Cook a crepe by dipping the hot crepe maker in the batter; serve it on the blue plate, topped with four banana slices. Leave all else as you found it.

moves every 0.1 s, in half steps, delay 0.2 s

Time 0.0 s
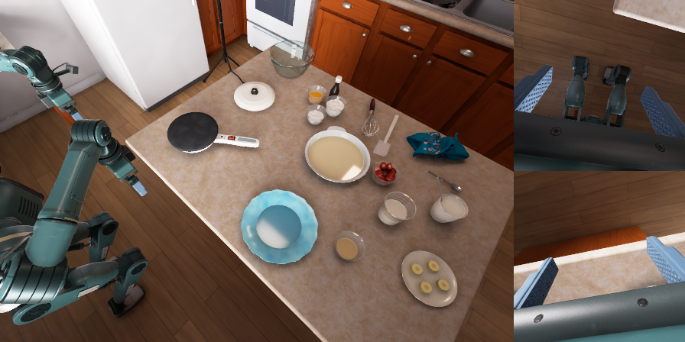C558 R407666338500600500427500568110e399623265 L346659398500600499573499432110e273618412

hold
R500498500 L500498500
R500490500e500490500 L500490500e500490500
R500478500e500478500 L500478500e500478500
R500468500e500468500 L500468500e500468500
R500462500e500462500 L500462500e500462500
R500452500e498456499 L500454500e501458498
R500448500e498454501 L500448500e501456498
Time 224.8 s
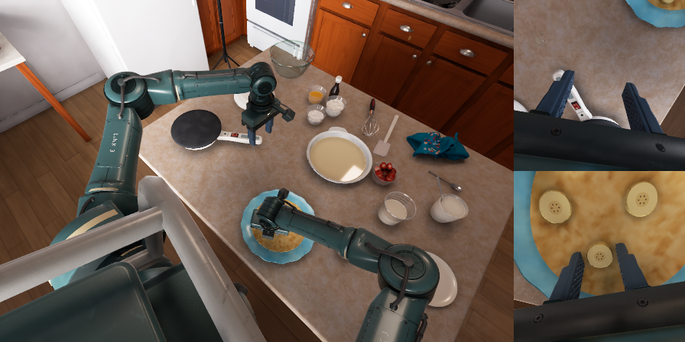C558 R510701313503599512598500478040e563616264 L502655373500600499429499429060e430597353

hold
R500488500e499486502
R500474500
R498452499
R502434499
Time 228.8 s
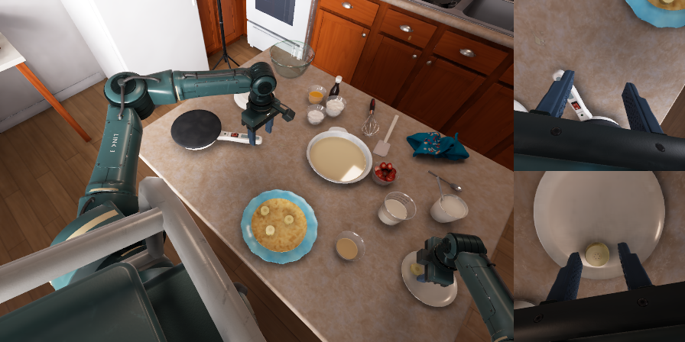C558 R620698281511599496468500405045e593614217 L502655373500600499429499429060e430597353

hold
hold
hold
R500500500500500500497
R500500500500500500496
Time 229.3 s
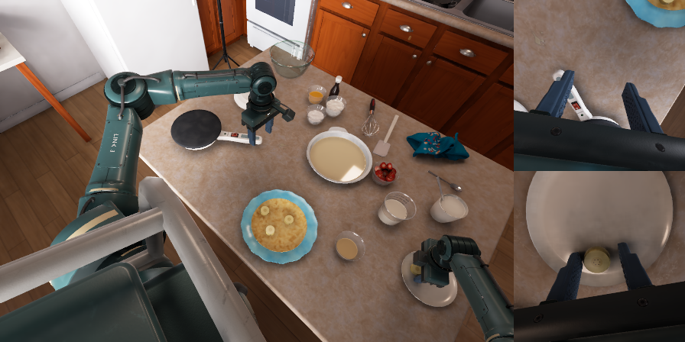C558 R620703281511599496468500405045e593616218 L502655373500600499429499429060e430597353

hold
R500500500500500500497
hold
R500500500500500500497
hold
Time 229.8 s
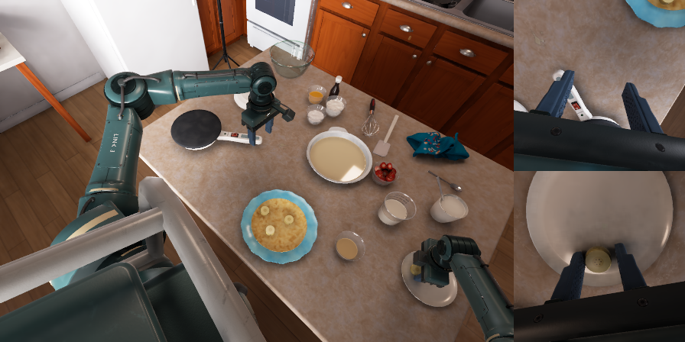C558 R620703281511599496468500405038e593616218 L502655373500600499429499429060e430597353

R500500500500500500497
hold
R500500500500500500497
hold
hold
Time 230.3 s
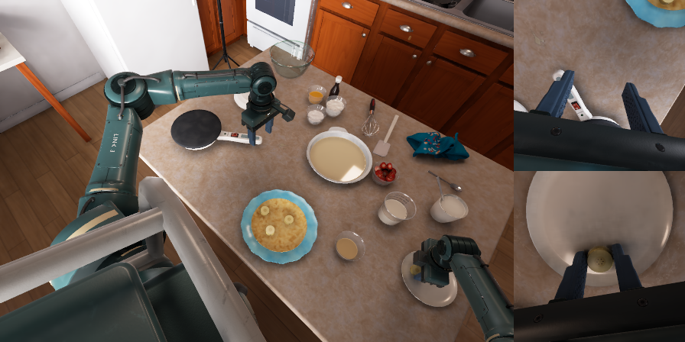C558 R620703281511599496468500405030e593616218 L502655373500600499429499429060e430597353

hold
hold
R500488500
R500472500
R500448500
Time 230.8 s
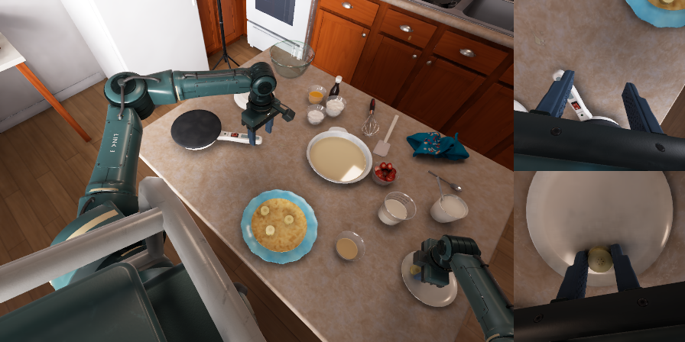C558 R620703281511599496468500405029e593616218 L502655373500600499429499429060e430597353

R496428501500498500500e502458486
R480422505500490500500
R460430512500480500500
R428452520500466500500
R403470530498452499500
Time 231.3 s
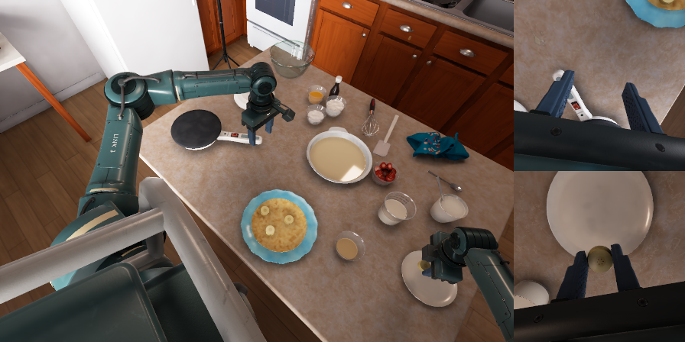C558 R618687281512599497472500404029e594608214 L502655373500600499429499429060e430597353

R383486537500440500500e495482519
R369496540500434500500e492482529
R366500539500432500500e489488541
R366498539500432500500e487496548
R365498541500432500500e483496558
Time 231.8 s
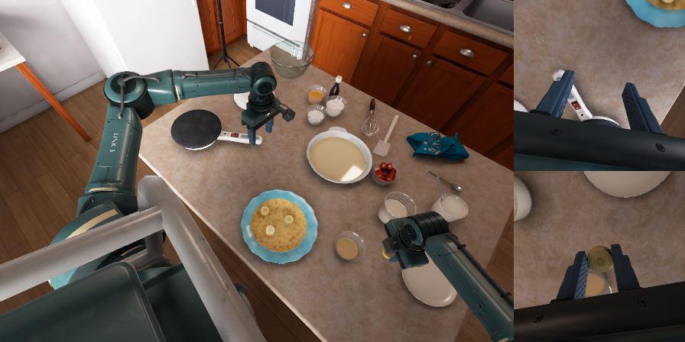C558 R589681290513599502522500402029e592603217 L502655373499600499429499429060e430597353

R365500541499432502500e476494566
R365500541499434502500e467496576
R366498539500434500500e463500577
R368502538502434501500e457504578
R377510536499438502500
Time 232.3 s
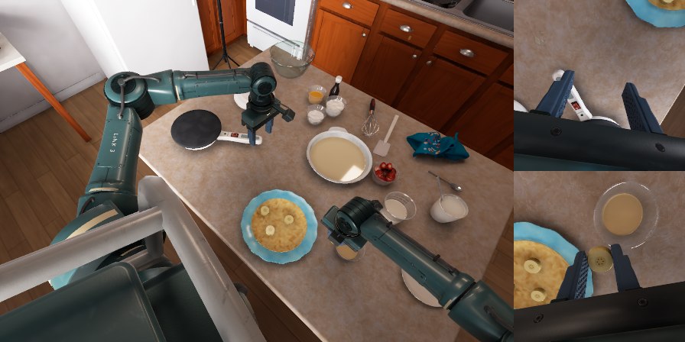C558 R553681301509599509575499433029e587601233 L502655373499600499429499429060e430597353

R399526529499450502500
R424538523502462501500
R453536514502476501500
R473526507500488500500
R489514503
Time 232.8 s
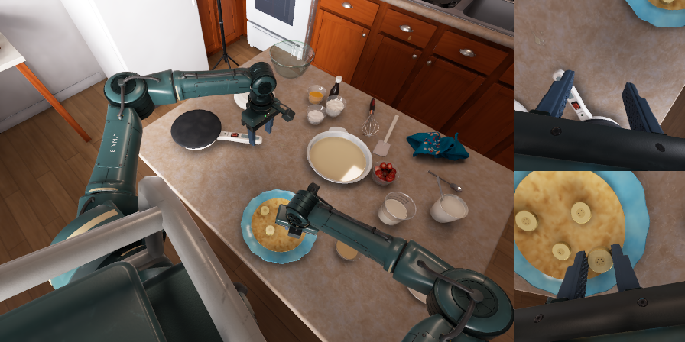C558 R526686309504599512597499475029e575605252 L502655373499600499429499429060e430597353

R498504501500498500500
hold
hold
hold
hold
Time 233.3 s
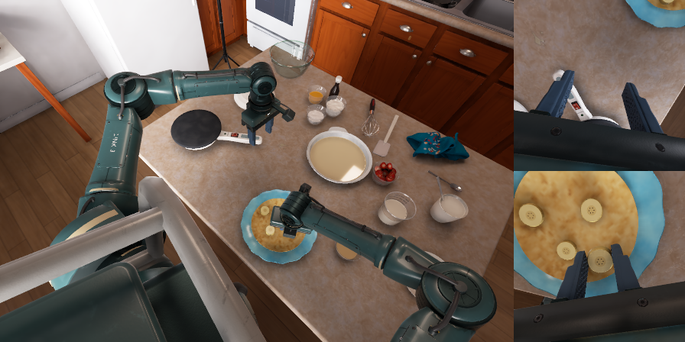C558 R524689310503599512598499479029e573608255 L502655373500600499429499429060e430597353

R500506500
R500514500
R500526500
R500534500
R500538500e494516507
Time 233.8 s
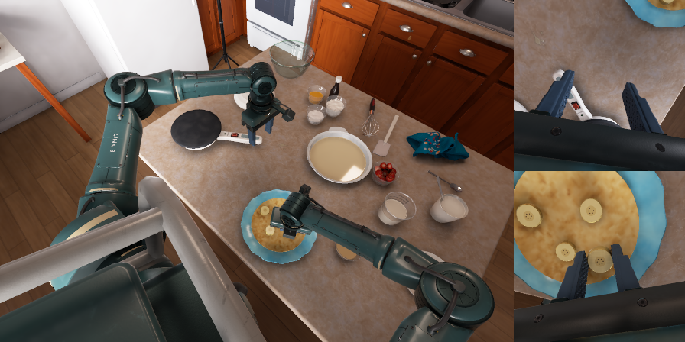C558 R524690310503599512598499478029e573608255 L502655373500600499429499429060e430597353

R500536500
R500528500
R500522500
R500516500
R500510500500500500510
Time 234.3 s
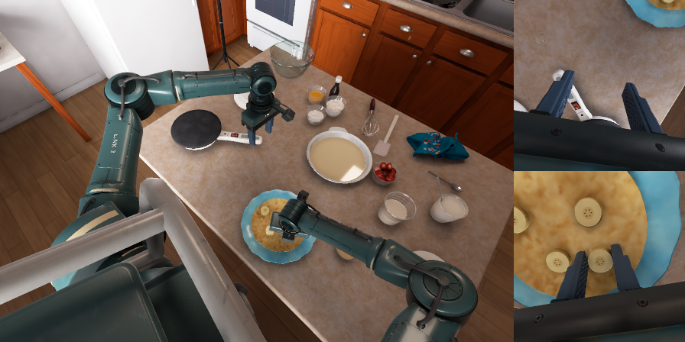C558 R524700310503599512598499478029e572613256 L502655373500600499429499429060e430597353

hold
hold
hold
hold
hold
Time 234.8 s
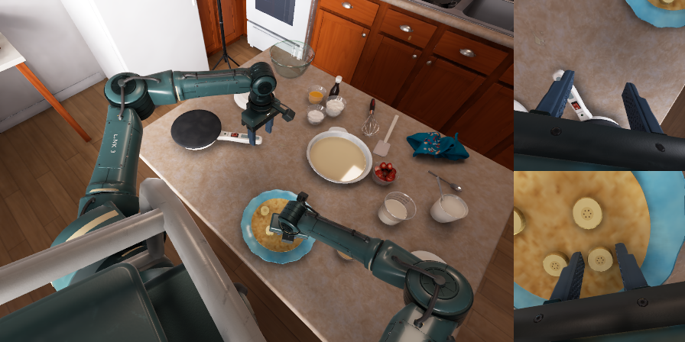C558 R524701310503599512598499478039e572615256 L502655373500600499429499429060e430597353

R500490500
R500478500
R500458500
R500438500
R500420500
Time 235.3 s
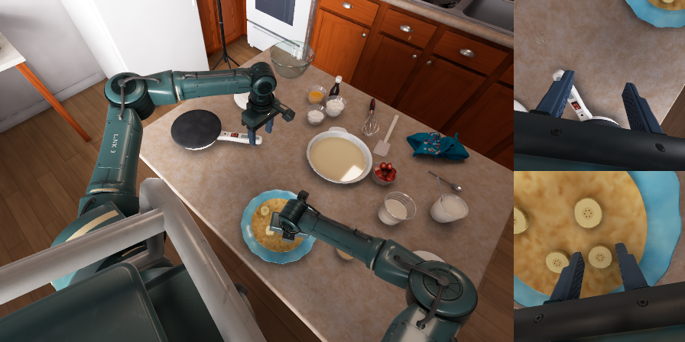C558 R524698310503599512598499478039e572613256 L502655373500600499429499429060e430597353

R498410499500500500530e508446486
R500406500e507440483
R500408500
R500418500
R500428500
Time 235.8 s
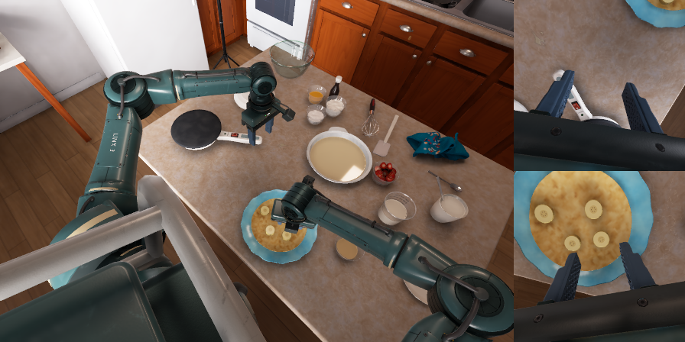C558 R524676310503599512598499478054e574601253 L502655373499600499429499429060e430597353

R501450498
R500470500
R500486500
hold
hold
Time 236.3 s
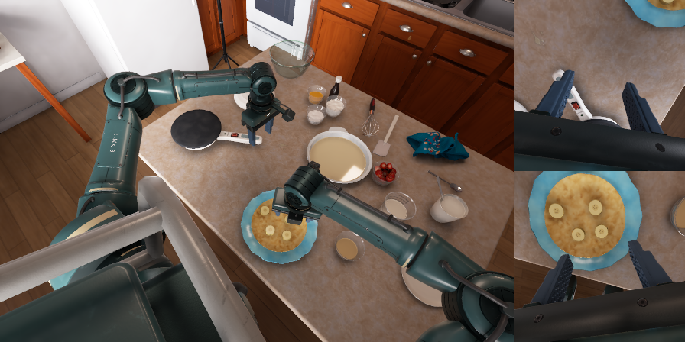C558 R524662310503599512598499478069e574593250 L502655373499600499429499429060e430597353

hold
hold
hold
hold
hold
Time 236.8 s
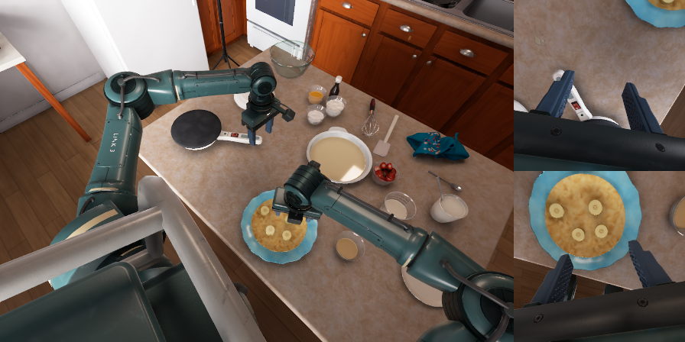C558 R524661309503599512598499478069e574593250 L502655373500600499429499429060e430597353

hold
hold
hold
hold
hold
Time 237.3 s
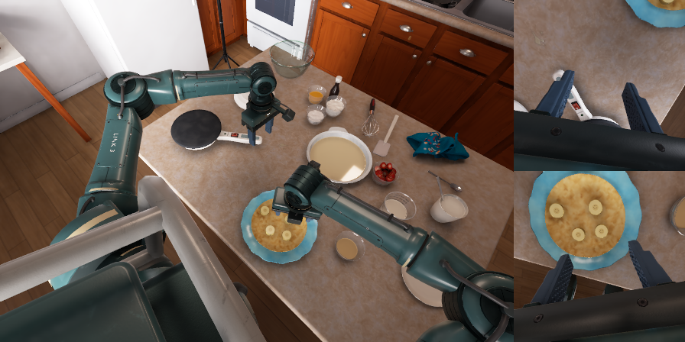C558 R524661310503599512598499478069e574593250 L502655373500600499429499429060e430597353

hold
hold
hold
hold
hold
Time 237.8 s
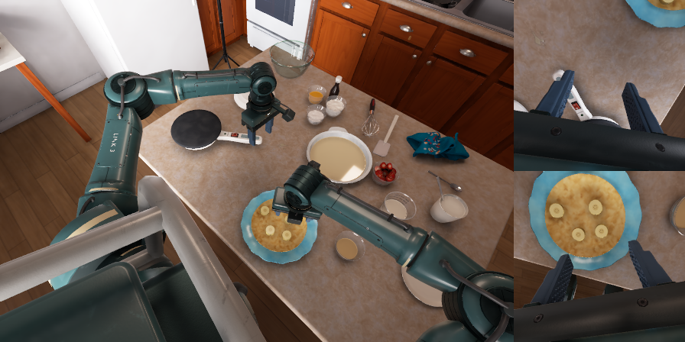C558 R524661310503599512598499478069e574593250 L502655373500600499429499429060e430597353

done
